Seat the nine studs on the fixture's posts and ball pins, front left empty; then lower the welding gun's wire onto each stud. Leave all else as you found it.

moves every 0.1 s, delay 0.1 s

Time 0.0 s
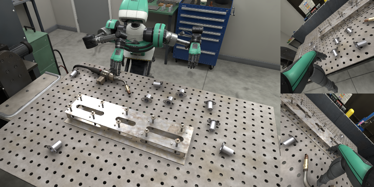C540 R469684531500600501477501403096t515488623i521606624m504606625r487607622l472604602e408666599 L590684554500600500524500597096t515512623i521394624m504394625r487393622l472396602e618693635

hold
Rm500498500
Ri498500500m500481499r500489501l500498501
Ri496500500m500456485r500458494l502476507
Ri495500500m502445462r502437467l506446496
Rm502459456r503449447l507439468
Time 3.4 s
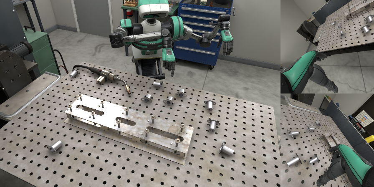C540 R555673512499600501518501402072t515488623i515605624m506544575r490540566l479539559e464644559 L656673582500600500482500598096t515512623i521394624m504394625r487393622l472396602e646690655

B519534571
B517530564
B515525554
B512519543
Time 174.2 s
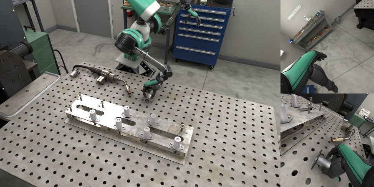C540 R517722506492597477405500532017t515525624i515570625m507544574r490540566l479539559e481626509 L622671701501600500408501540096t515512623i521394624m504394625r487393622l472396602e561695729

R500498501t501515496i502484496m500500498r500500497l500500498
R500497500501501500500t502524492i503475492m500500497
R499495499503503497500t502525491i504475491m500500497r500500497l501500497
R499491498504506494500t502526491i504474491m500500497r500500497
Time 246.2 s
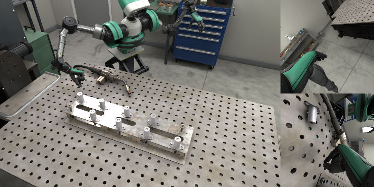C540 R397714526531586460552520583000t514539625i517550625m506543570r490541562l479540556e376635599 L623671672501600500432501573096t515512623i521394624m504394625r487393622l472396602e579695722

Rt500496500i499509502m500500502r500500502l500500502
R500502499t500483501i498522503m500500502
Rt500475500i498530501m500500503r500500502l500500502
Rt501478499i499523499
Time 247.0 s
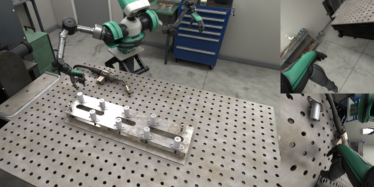C540 R398715525532585458551522583034t515513624i516580626m506543575r490540566l478540559e375637599 L623671672501600500432501573096t515512623i521394624m504394625r487393622l472396602e579695722

R500499500503502502500t500501500i499500500
R500498499506505504500
R501497499510508505500
R501497498512510506500t500501500i500499500
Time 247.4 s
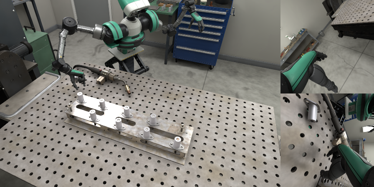C540 R397715525528588462554519582033t515514624i515580626m506543575r490540566l478540559e376636597 L623671672501600500432501573096t515512623i521394624m504394625r487393622l472396602e579695722

R501497498512511507500
R500497498512511507500
R500497499512511507500
R500497498512510507500
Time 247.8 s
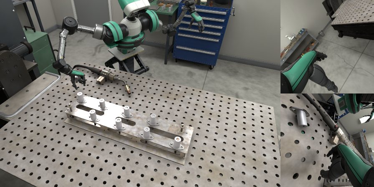C540 R397714525514596475564510576032t515514624i515580626m506543575r490540566l478540559e378633592 L623671672501600500432501573096t515512623i521394624m504394625r487393622l472396602e579695722

R500497498513510507500e505501485
R500497498513511507500
R500497498512511507500
R500498498512511507500
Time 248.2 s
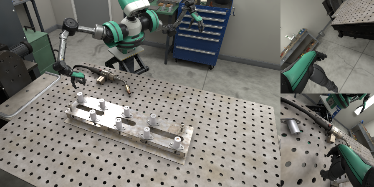C540 R397713525502600492575504567032t515514624i515580626m506543575r490540566l478540559e381633586 L623671672501600500432501573096t515512623i521394624m504394625r487393622l472396602e579695722

R500498498513511507500
R500498498513510507500
R500498498511509506500
R500498498508507504500
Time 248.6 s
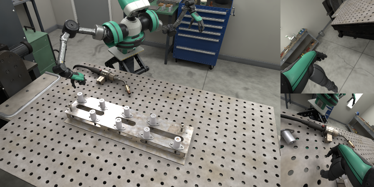C540 R396712524492599510583501555032t515514624i515580626m506543575r490540566l478540559e383634579 L623671672501600500432501573096t515512623i521394624m504394625r487393622l472396602e579695722

R500499499504504502500
R500500500502501501500
hold
hold
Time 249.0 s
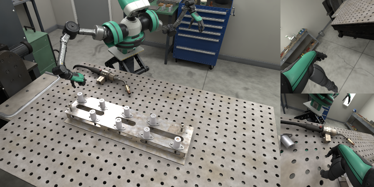C540 R396711524490598517586500551032t515514624i515580626m506543575r490540566l478540559e384635576 L623671672501600500432501573096t515512623i521394624m504394625r487393622l472396602e579695722

R500491499
R501482499
R501474498499501500500
R502473496498502500500
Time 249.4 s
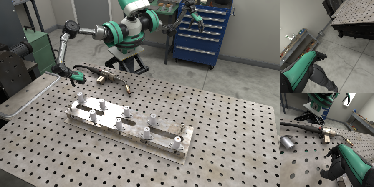C540 R397705524490598516586500551032t515514624i515580626m506543575r490540566l478540559e385633578 L623671672501600500432501573096t515512623i521394624m504394625r487393622l472396602e579695722

R503476493495505499500
R504482490493507497500
R504488487490510496500
R504492485487512496500
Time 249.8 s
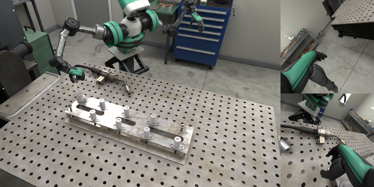C540 R398698520493599509590502544032t515514624i515580626m506543575r490540566l478540559e384631580 L623671672501600500432501573096t515512623i521394624m504394625r487393622l472396602e579695722

R505493485486513495500e492499518
R505493485486512495500
R505494485486512495500
R505495485486512496500
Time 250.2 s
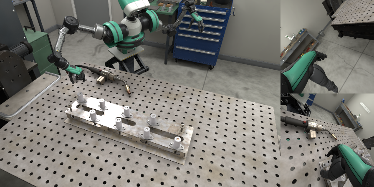C540 R400695513500600491596503527032t515514624i515580626m506543575r490540566l478540559e382630587 L623671672501600500432501573096t515512623i521394624m504394625r487393622l472396602e579695722

R505496486487513496500
R505498486487512496500
R505508488490509497500
R504518490493506498500
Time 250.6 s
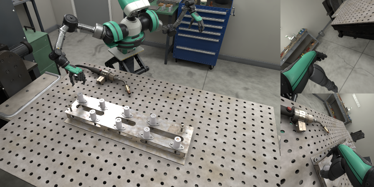C540 R402694507502596473600501510032t515514624i515580626m506543575r490540566l478540559e380629593 L623671672501600500432501573096t515512623i521394624m504394625r487393622l472396602e579695722

R502525493496503499500
R500524495
R500516498
hold
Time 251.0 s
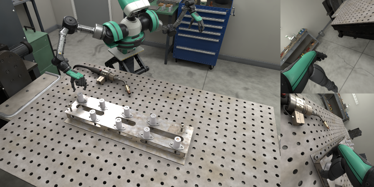C540 R403704504502595468600500506032t515514624i515580626m506543575r490540566l478540559e378632593 L623671672501600500432501573096t515512623i521394624m504394625r487393622l472396602e579695722

hold
hold
R492499509504499502500
R483498518509497503500
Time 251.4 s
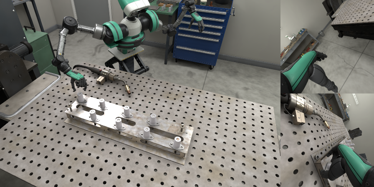C540 R403704504501595468600500506032t515514624i515580626m506543575r490540566l478540559e378633593 L623671672501600500432501573096t515512623i521394624m504394625r487393622l472396602e579695722

R474498527513496505500e502493503
R470498532515496506500
R470498535517496506500
R473498535518496506500
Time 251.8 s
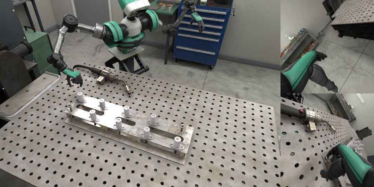C540 R392704516496599486599506512032t515514624i515580626m506543575r490540566l478540559e379630594 L623671672501600500432501573096t515512623i521394624m504394625r487393622l472396602e579695722

R479498532518497505500
R486498529518498504500
R491499528519498502500
R493499527520499502500
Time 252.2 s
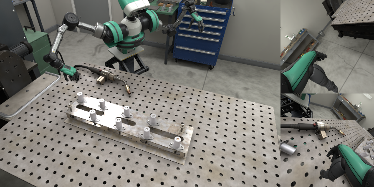C540 R385703530490599510598508518032t515514624i515580626m506543575r490540566l478540559e381626593 L623671672501600500432501573096t515512623i521394624m504394625r487393622l472396602e579695722

R494499527520499502500
R494499527520499502500
R495500527519498502500e503502491
R495500526519498502500e502503492
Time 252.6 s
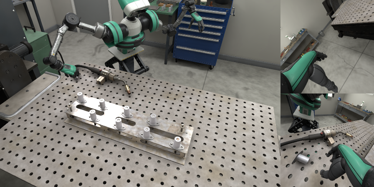C540 R382702542488592537598504521032t515514624i515580626m506543575r490540566l478540559e383625588 L623671672501600500432501573096t515512623i521394624m504394625r487393622l472396602e579695722

R494500526519498502500
R494502526518499502500
R495509524515499502500
R496516521511499501500
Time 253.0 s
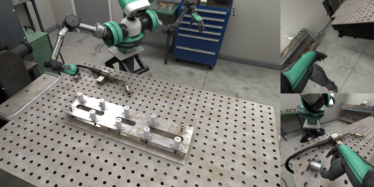C540 R380703554485580558597501524032t515514624i515580626m506543575r490540566l478540559e384626585 L623671672501600500432501573096t515512623i521394624m504394625r487393622l472396602e579695722

R496522516
R497522511502500500500
R499515505
hold
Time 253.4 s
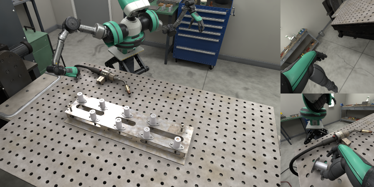C540 R378711560484575565597500524032t515514624i515580626m506543575r490540566l478540559e384629582 L623671672501600500432501573096t515512623i521394624m504394625r487393622l472396602e579695722

hold
hold
R500505502500499504500
R500512504500499509500
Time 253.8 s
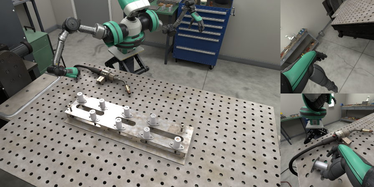C540 R378712560484575564597500525032t515514624i515580626m506543575r490540566l478540559e384629582 L623671672501600500432501573096t515512623i521394624m504394625r487393622l472396602e579695722

R501517506500499512500
R501519506500499512500t500503500i500497500
R501518506500499509500t500505500i500495500
R499515505500499505500i500495500
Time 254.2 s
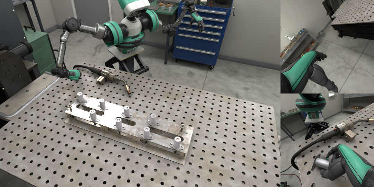C540 R378719562471571565595515526030t515515624i515578626m506543575r490540566l478540559e385628581 L623671672501600500432501573096t515512623i521394624m504394625r487393622l472396602e579695722

R498511504t500504500i500494500
R499508503t500504500i500494500
R500504502t500504500i500494500
Rt500504500i500494500e498502503
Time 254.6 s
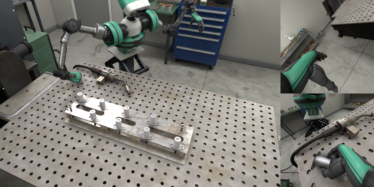C540 R378723564469570564595518527022t515521624i515572626m506543574r490540566l478540559e386629579 L623671672501600500432501573096t515512623i521394624m504394625r487393622l472396602e579695722

Rt500504500i500493500
Rt500504500i500493500
Rt500506499i500493498m500500499
Rt501516496i502483494m500500497r500501498l501500498
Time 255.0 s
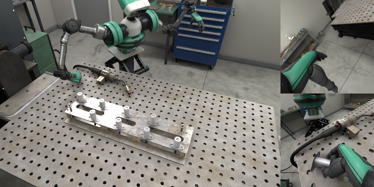C540 R378723564469570564595518527017t515523625i515567626m506543574r490540566l478540559e385630580 L623671672501600500432501573096t515512623i521394624m504394625r487393622l472396602e579695722

R500499500500501500500t503527491i505474489r500500497
Rt503529490i505473489m500500497l501500497
R500497499t503530490i504473489m500500497r500500497
R500494495497500498500i501472489m500500497r500500497l500500498
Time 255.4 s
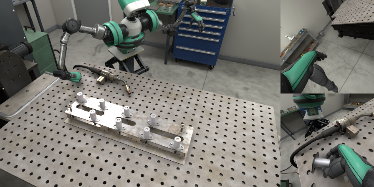C540 R378723564469570565595518526015t513525624i519565626m506543571r490540563l479540557e385630580 L623671672501600500432501573096t515512623i521394624m504394625r487393622l472396602e579695722

R499490490493499497500t507528491m500500497r500500497l500500498
R499487486489499496500m500500497r500500497l500500498
R499485483486499495500
R499484479484499494500t509528491i498472488m500500497r500501497l500501498
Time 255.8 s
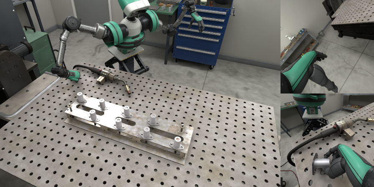C540 R378719559472578556595517525014t512525624i522565626m506544567r491540559l479540554e385628583 L623671672501600500432501573096t515512623i521394624m504394625r487393622l472396602e579695722

R499485477483499494500t510529490m500500497l500501498
R499486477483499494500
R499487477483499494500i502473489m500501498r499501499l500501498
R499489477483499493500
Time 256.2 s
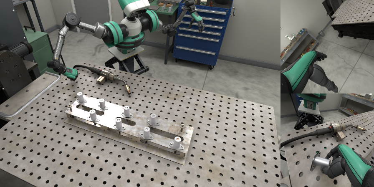C540 R377714549478591535596514523015t519524624i516565626m506544564r491541557l479541552e384625589 L623671672501600500432501573096t515512623i521394624m504394625r487393622l472396602e579695722

R498490478483498493500t501529490m500501499r499501499
R498493479483498494500e491507516
R499495480482499494500e491508516
R499496481482499493500i501472488r500502499
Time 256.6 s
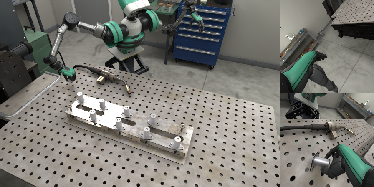C540 R377711539486598511597511522016t519524624i519565626m506545563r490542556l478542551e381626595 L623671672501600500432501573096t515512623i521394624m504394625r487393622l472396602e579695722

R499496481483499493500
R499496480483499494500
R498498480483499494500i505474489
R498501480482498494500
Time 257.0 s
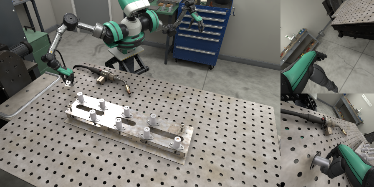C540 R377710530496599486598507521016t520524624i515565625m506545563r490543555l478542551e378630600 L623671672501600500432501573096t515512623i521394624m504394625r487393622l472396602e579695722

R499504479482498494500
R499506479483499494500t500529490i503473489
R499506479483499494500
R499507481484499494500
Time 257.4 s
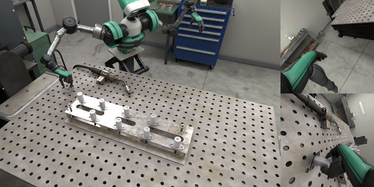C540 R376712521504593463598504521016t519524624i517565626m506545563r490543555l478542551e375637603 L623671672501600500432501573096t515512623i521394624m504394625r487393622l472396602e579695722

R499508483486499495500
R500508487489499496500
R500507490492499497500
R500506494495500498500
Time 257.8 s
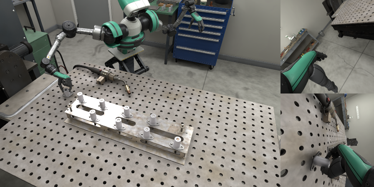C540 R376715513511584446598501522016t519524624i517565626m506545563r490543555l478542551e372645604 L623671672501600500432501573096t515512623i521394624m504394625r487393622l472396602e579695722

R499505496496500499500t500522494i502479493
R500503497t500508498i500493498
R500503499499500500500t501499500i500501500
Rt501498500i500501500
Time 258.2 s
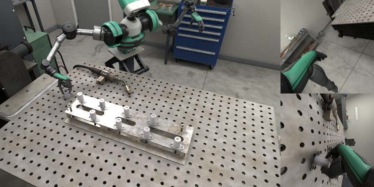C540 R376716512513581442597501522017t518524624i517566626m506545563r490543555l478542551e372648604 L623671672501600500432501573096t515512623i521394624m504394625r487393622l472396602e579695722

Rt501498500i501501500
Rt500498500i500501500
Rt499495500i500506500m500500502r500499501l500499501
Rt498491500i499511500m500499506r500499502
